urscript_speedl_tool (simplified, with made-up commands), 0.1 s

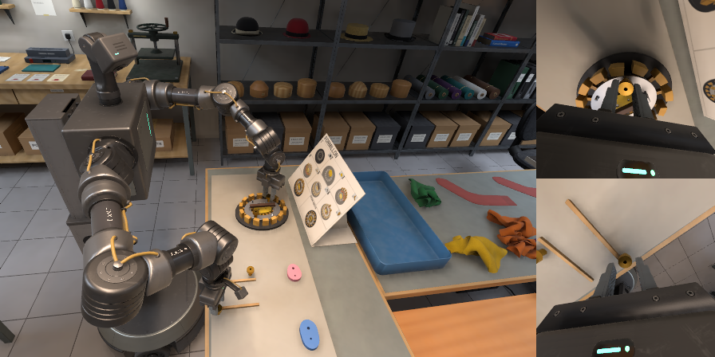R -92 838 464, 0 100 0, -29 0 -96, 35. L 62 831 956, 0 100 0, 82 0 -57, 24. Base. Camera 904, 4 61 79, 100 -7 0

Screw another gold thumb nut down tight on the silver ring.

right: speedl(in_tool([0.000, 0.000, 0.000, 0.00, 0.00, 0.00]), a=5)
right: rq_move(173)
left: speedl(in_tool([0.000, 0.000, 0.000, 0.01, 0.00, 2.10]), a=5)
left: rq_move(222)
set_base([0.000, 0.000, 0.00])
